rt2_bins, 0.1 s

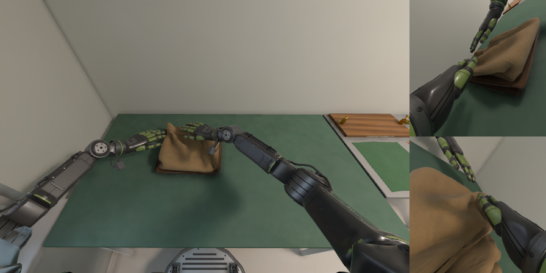R 595 37 810, 19 26 -95, 54 78 32, 28, tips 55 104 75, 27 143 97, 5 150 106, -18 145 97, -40 122 85. L 538 255 811, 23 -24 -95, -67 67 -33, 29, tips 55 -104 74, 26 -143 97, 5 -153 102, -18 -145 97, -40 -123 85. Base. Head 0 48. Camera 102 2 1407, 67 0 -75, 0 -100 0

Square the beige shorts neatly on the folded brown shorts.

0 128 128 121 128 128 128 180 128 128 128 128 128 128 128 128 128 128 128 128 128 128 128 128 128 122 128 128 127 177 128 128 128 128 128 128 128 128 128 128 128 128 128 128 128 128 128 128 128 128
